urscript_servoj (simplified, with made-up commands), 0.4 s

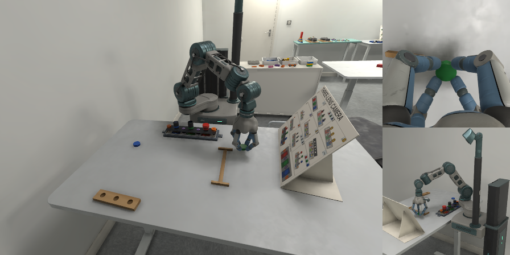R joints 36 -88 28 94 0 58 -1, 452 231 43, 0 0 -100, 61 79 0, 31, tips 0 -25 156, 25 0 156, 0 25 156, -25 0 156. Torso joints 578. Base. Camera 1165 188 568, -82 -23 -52, -23 97 -7
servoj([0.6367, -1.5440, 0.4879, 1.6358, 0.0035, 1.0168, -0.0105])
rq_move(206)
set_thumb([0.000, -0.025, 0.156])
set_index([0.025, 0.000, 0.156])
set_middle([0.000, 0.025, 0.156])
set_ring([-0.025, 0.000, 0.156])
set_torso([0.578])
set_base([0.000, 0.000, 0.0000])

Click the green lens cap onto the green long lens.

servoj([0.8142, -1.6557, 0.2391, 1.8683, 0.0023, 1.0360, -0.1096])
rq_move(230)
set_thumb([0.000, -0.013, 0.150])
set_index([0.005, 0.000, 0.146])
set_middle([0.000, 0.006, 0.147])
set_ring([-0.005, 0.000, 0.146])
set_base([0.000, 0.000, -0.0001])
